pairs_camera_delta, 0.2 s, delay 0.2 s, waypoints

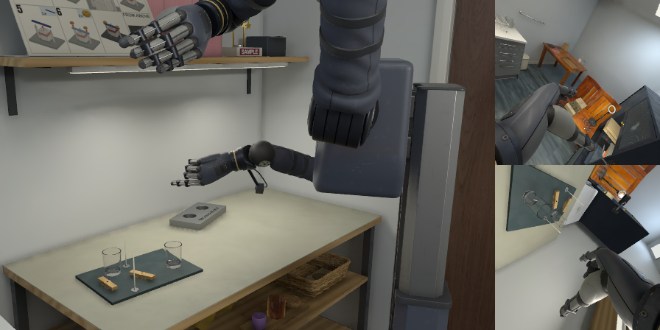R -168 24 1410, -79 -3 61, -55 45 -70, 72, tips 15 -12 123, 15 105 124, 6 44 74, -10 40 66, -21 39 60. L -169 -177 719, -88 44 -20, -33 -25 91, 96, tips 15 12 123, 21 -106 124, 4 -106 125, -13 -107 122, -28 -104 102. Base. Camera 609, 1 -97 -23

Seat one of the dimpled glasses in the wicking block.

R: position x=+38 y=+70 z=-5 rotation rx=-32.8 ry=+14.5 rz=-16.1 grip=+1 thumb thumb_x=+0 thumb_y=+0 thumb_z=+0 index index_x=+1 index_y=+0 index_z=+1 middle middle_x=+0 middle_y=+0 middle_z=+0 ring ring_x=+0 ring_y=+0 ring_z=+0 little little_x=-1 little_y=+0 little_z=+0 | L: position x=+0 y=+1 z=+0 | base forward=+1 left=+0 turn_left=+0.0
